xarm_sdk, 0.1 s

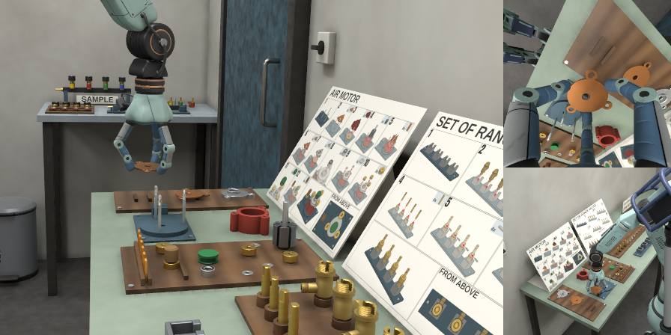R 347 167 94, -1 2 -100, 100 9 0, 58, tips 0 -36 146, 33 18 146, -33 19 146. Base. Camera 225 -1052 364, 27 94 -22, 96 -26 4
arm.set_servo_cartesian([347.3, 166.7, 94.1, -179.7, -1.0, 95.2])
arm.set_gripper_position(349)
arm.move_thumb(0.0, -36.0, 145.7)
arm.move_index(32.7, 18.4, 146.0)
arm.move_middle(-33.0, 19.0, 145.8)
base.move(0.0, 0.0, 0.0)

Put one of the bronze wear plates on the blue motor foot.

arm.set_servo_cartesian([352.2, 113.5, 98.1, -179.4, -0.7, 91.2])
arm.set_gripper_position(260)
arm.move_thumb(0.0, -25.6, 142.8)
arm.move_index(17.6, 10.5, 141.6)
arm.move_middle(-18.0, 10.6, 141.4)
base.move(-0.1, 0.1, 0.0)
